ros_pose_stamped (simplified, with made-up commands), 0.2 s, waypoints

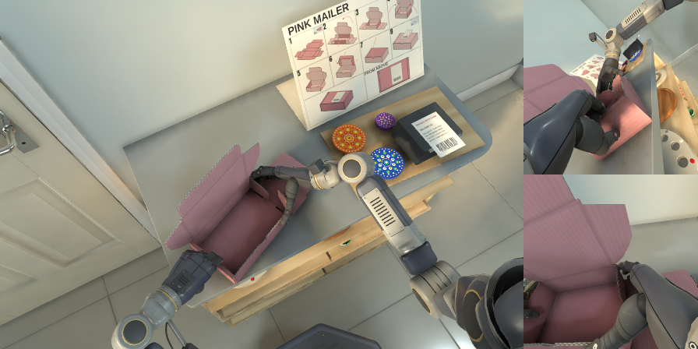R 511 -56 46, -20 79 -57, 98 16 -11, 96, tips 24 -25 115, 23 128 112, 3 131 115, -12 122 112, -28 117 93. L 433 121 40, 32 -42 -85, -28 82 -50, 0, tips 17 -38 122, 18 -58 124, 6 -47 64, -10 -43 56, -22 -41 51. Base. Camera 166 83 915, 43 -17 -89, -46 -88 -6
right_pose: {position: {x: 0.5113, y: -0.0561, z: 0.0460}, orientation: {x: -0.593, y: -0.660, z: -0.258, w: 0.383}}
right_gripper: {position: 0.0960}
right_thumb: {thumb_x: 0.0238, thumb_y: -0.0249, thumb_z: 0.1150}
right_index: {index_x: 0.0229, index_y: 0.1279, index_z: 0.1115}
right_middle: {middle_x: 0.0032, middle_y: 0.1309, middle_z: 0.1151}
right_ring: {ring_x: -0.0121, ring_y: 0.1223, ring_z: 0.1122}
right_little: {little_x: -0.0279, little_y: 0.1165, little_z: 0.0929}
left_pose: {position: {x: 0.4332, y: 0.1206, z: 0.0398}, orientation: {x: -0.179, y: 0.946, z: -0.242, w: 0.121}}
left_gripper: {position: 0.0000}
left_thumb: {thumb_x: 0.0167, thumb_y: -0.0383, thumb_z: 0.1225}
left_index: {index_x: 0.0175, index_y: -0.0584, index_z: 0.1240}
left_middle: {middle_x: 0.0059, middle_y: -0.0465, middle_z: 0.0642}
left_ring: {ring_x: -0.0102, ring_y: -0.0429, ring_z: 0.0560}
left_little: {little_x: -0.0219, little_y: -0.0414, little_z: 0.0510}
base: {forward: 0.0000, left: 0.0000, turn_left: 0.000}

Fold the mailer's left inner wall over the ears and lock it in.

right_pose: {position: {x: 0.5176, y: -0.0750, z: 0.0624}, orientation: {x: -0.591, y: -0.662, z: -0.260, w: 0.380}}
right_thumb: {thumb_x: 0.0228, thumb_y: -0.0269, thumb_z: 0.1140}
right_index: {index_x: 0.0230, index_y: 0.1293, index_z: 0.1101}
right_middle: {middle_x: 0.0032, middle_y: 0.1317, middle_z: 0.1144}
right_ring: {ring_x: -0.0121, ring_y: 0.1243, ring_z: 0.1107}
right_little: {little_x: -0.0280, little_y: 0.1175, little_z: 0.0919}
left_pose: {position: {x: 0.4326, y: 0.1176, z: 0.0392}, orientation: {x: -0.180, y: 0.956, z: -0.201, w: 0.113}}
left_thumb: {thumb_x: 0.0215, thumb_y: -0.0717, thumb_z: 0.1052}
left_index: {index_x: 0.0211, index_y: -0.0337, index_z: 0.1126}
left_middle: {middle_x: 0.0059, middle_y: -0.0465, middle_z: 0.0640}
left_ring: {ring_x: -0.0103, ring_y: -0.0427, ring_z: 0.0562}
left_little: {little_x: -0.0215, little_y: -0.0414, little_z: 0.0510}
base: {forward: 0.0007, left: 0.0003, turn_left: 0.000}
